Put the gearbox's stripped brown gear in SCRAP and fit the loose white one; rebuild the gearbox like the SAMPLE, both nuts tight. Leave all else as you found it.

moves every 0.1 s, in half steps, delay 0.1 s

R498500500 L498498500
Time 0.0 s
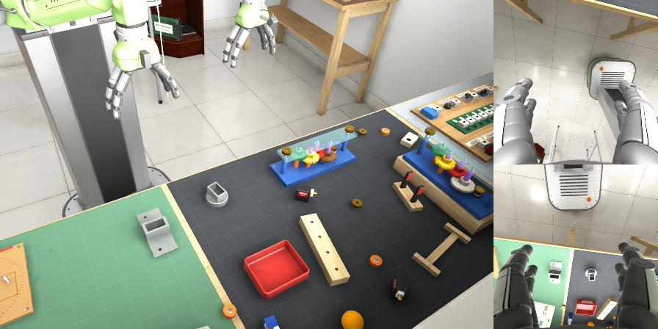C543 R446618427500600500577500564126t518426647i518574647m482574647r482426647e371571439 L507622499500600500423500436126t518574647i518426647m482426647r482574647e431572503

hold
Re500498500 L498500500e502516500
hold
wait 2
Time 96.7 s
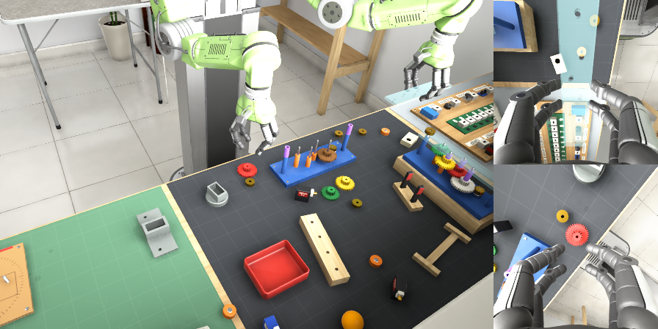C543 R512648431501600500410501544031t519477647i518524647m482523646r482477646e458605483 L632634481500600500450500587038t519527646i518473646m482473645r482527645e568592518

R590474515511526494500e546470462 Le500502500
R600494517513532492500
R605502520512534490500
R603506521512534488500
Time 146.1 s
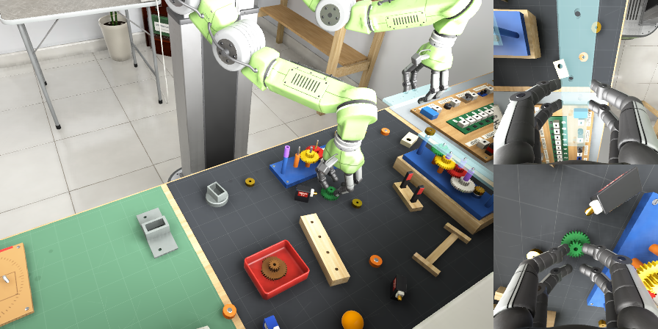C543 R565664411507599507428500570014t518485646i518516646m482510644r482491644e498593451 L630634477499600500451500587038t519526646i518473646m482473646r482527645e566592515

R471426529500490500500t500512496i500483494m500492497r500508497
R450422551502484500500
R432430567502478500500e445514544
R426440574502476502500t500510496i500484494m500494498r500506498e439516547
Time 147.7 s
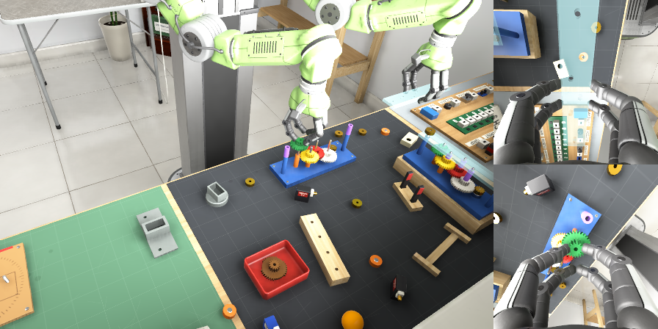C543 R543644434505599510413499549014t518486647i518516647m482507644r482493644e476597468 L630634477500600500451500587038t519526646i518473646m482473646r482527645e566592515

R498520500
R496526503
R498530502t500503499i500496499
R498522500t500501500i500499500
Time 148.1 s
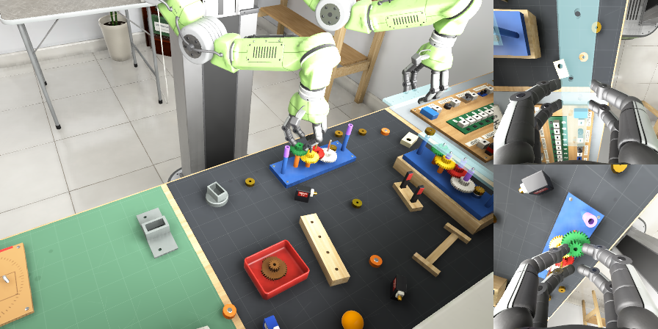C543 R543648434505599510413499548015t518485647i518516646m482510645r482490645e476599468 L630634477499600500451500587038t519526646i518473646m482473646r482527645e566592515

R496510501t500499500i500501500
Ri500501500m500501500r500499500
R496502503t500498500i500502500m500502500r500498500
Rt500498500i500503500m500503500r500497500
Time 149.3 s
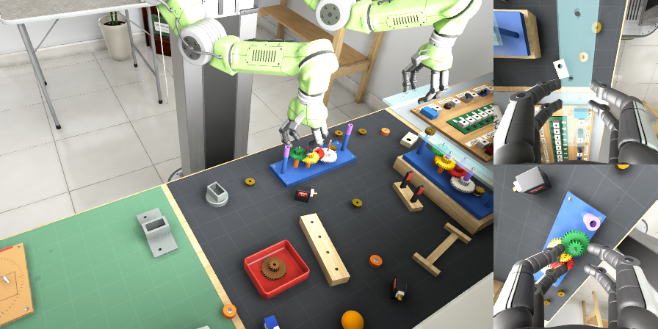C543 R543650434505599510413500548030t518478647i518524646m482520646r482479646e475600468 L630634477499600500451500587038t519526646i518473646m482473646r482527645e566592515

R483454487496516501500t500502499i500498499m500497499r500502499
R472462477494526503500t500501500i500497500m500500501r500501500
R464468468493532505500m500501500
R467478471495528505500m500501500
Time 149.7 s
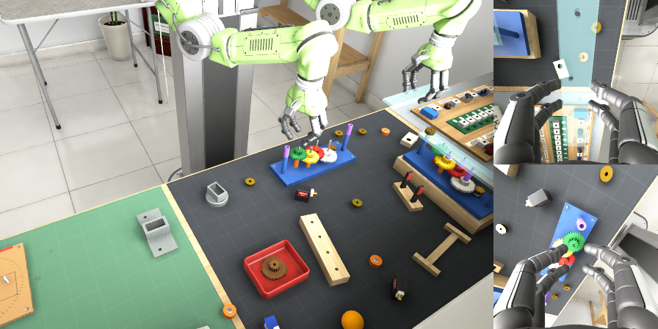C543 R540640431505600506419501558023t518481646i518521646m482518646r482481646e474596468 L630634477499600500451500587038t519526646i518473646m482473646r482527645e566592515

R476484480497522505500
R488492492
hold
hold
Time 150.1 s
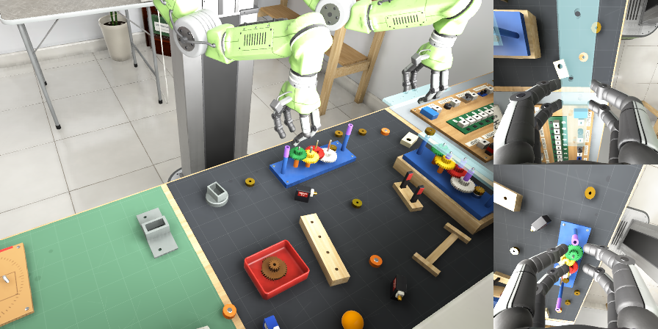C543 R535637426503600503429500570022t518481647i518519646m482519646r482481646e473594468 L630634477500600500451500587038t519526646i518473646m482473646r482527645e566592515

hold
R496500501
hold
hold
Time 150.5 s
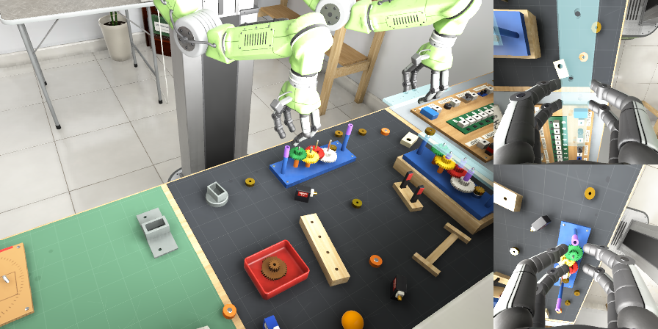C543 R535637426503600503429500570022t518481647i518519646m482519646r482481646e473595468 L630634477499600500451500587038t519526646i518473646m482473646r482527645e566592515

R498498500
R498500500
R498512500
R498524500
R498530498
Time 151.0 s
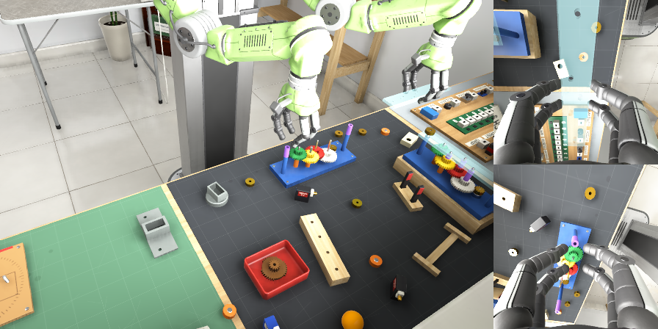C543 R535639426502600503429500570022t518481647i518519646m482519646r482481646e473595468 L630634477500600500451500587038t519526646i518473646m482473646r482527645e566592515

R498528500t500503500i500498500m500498500r500502500
R498518500t500506500i500496500m500496500r500504500
R498508500498502500500i500495500m500496500r500504500
Rt500505500i500495500m500496500r500504500
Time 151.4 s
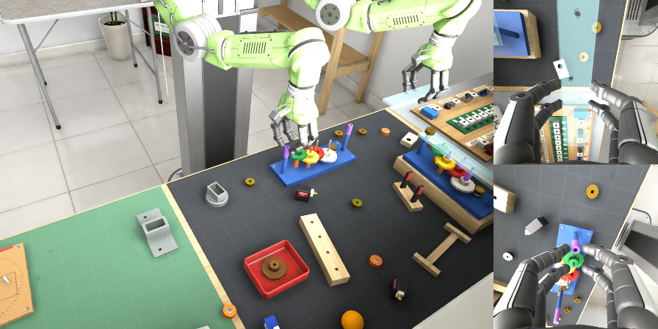C543 R535644425502600503429500571014t518486647i518516646m482516646r482484646e473598468 L630634477500600500451500587038t519526646i518473646m482473646r482527645e566592515

Ri500495500m500496500r500505500
Rt500501500i500496500m500496500
Rt500504498i500496498m500496498r500503498
Rt500508496i500492496m500493496r500507496
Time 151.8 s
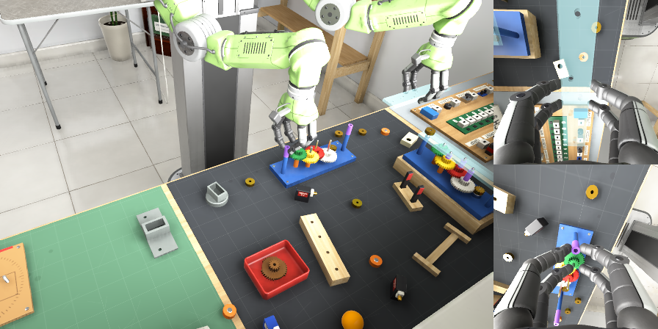C543 R535644425502600502430500571010t518488647i518513647m482512646r482489646e473598468 L630634477499600500451500587038t519526646i518473646m482473646r482527645e566592515

R498496502t500510495i500488494m500490495r500510495
R498480502t500509496r500508497
R501466504500498500500
R512470512500492500500
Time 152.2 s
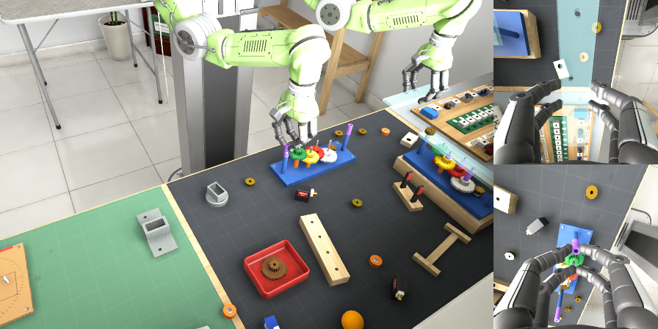C543 R535642426502600502429500571007t518489646i518512646m482506643r482494643e473597468 L630634477499600500451500587038t519526646i518473646m482473646r482527645e566592515

R526482524500486500500
R545498535500478500500
R558512545502472500500
R563518550502470500500
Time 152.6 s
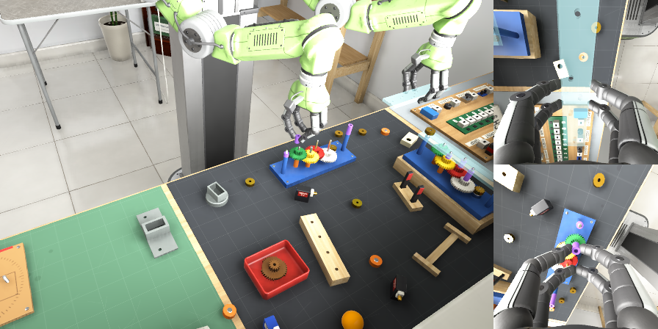C543 R545640433501600503419500559007t518489646i518512646m482506643r482494643e478595468 L630634477500600500451500587038t519526646i518473646m482473646r482527645e566592515

R561518548500470498500
R547514538500476498500
R531508527502484498500
R515502514502492498500
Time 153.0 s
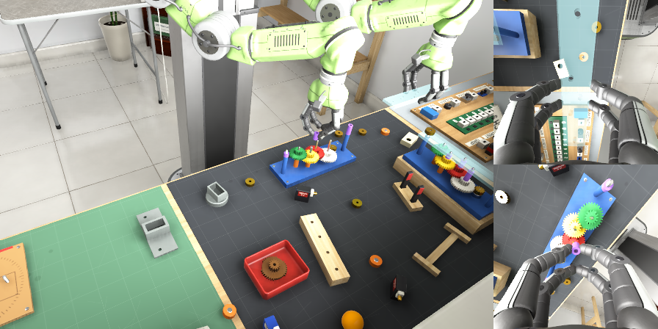C543 R555643441501600503410499544007t518489646i518512646m482506643r482494643e484595468 L630634477499600500451500587038t519526646i518473646m482473646r482527645e566592515

hold
hold
hold
R496506501
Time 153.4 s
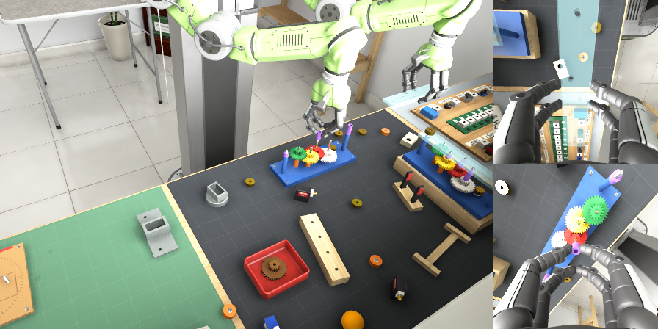C543 R557643442501600504409500542007t518489646i518512646m482506643r482494643e485595468 L630634477500600500451500587038t519526646i518473646m482473646r482527645e566592515

R496514501
R498518500
R498520500
R498528500
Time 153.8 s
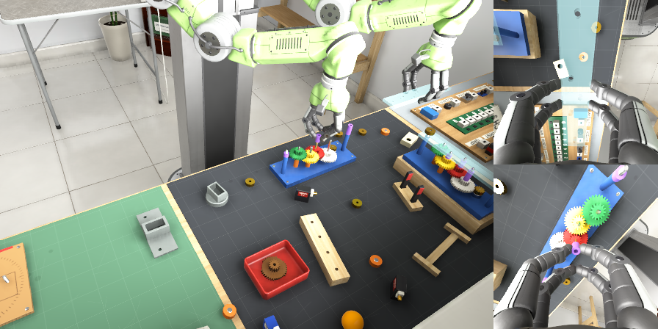C543 R557646441501600504409500542007t518489646i518512646m482506643r482494643e485596468 L630634477499600500451500587038t519526646i518473646m482473646r482527645e566592515

R498534500t500507498i500491497m500496499r500504499
R498524500t500502499i500497499m500499499r500501499
R496512501t500499500i500501500m500501500r500499500
Ri500501500m500501500
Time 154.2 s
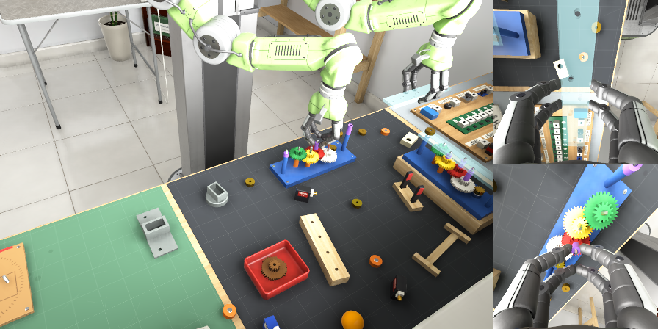C543 R557652441501600504409500542009t518488646i518513646m482507643r482493644e484598468 L630634477499600500451500587038t519526646i518473646m482473646r482527645e566592515

Rt500498500i500502500m500502500r500498500
Rt500498500i500502500m500503500r500497500
Rt500494500i500505500m500505501r500494501
Ri500504500m500507502r500492502
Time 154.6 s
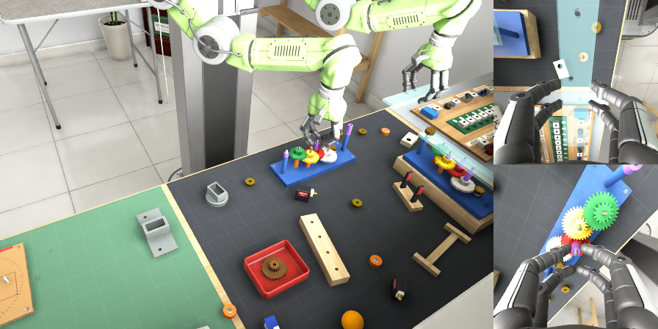C543 R556653441501600504409500542015t518485647i518516646m482510644r482490644e484598468 L630634477499600500451500587038t519526646i518473646m482473646r482527645e566592515

Rm500507502r500493502
R498494500m500506502r500494502
R498472500
R496450501498504500500
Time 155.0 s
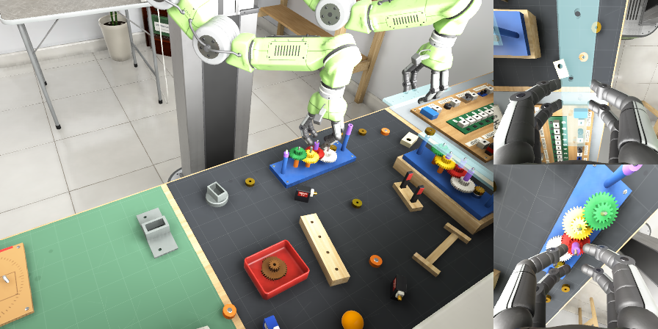C543 R556650441502600504409500542021t518481647i518519646m482518646r482482646e484598468 L630634477499600500451500587038t519526646i518473646m482473646r482527645e566592515

R488448492500522500500
R480460481504546497500r500499500
R468476467505572495500m500501500
R458490459507592495500e467502498
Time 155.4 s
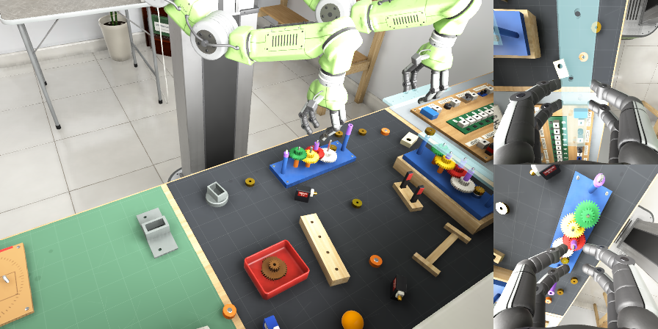C543 R554642439504600504422501563021t518481647i518519646m482518646r482482646e483595468 L630634478499600500451500587038t519526646i518473646m482473646r482527645e566592515

R453496453507602493500e462508503
R451498454503602491500
R447498454501602492500
R448498456501598492500
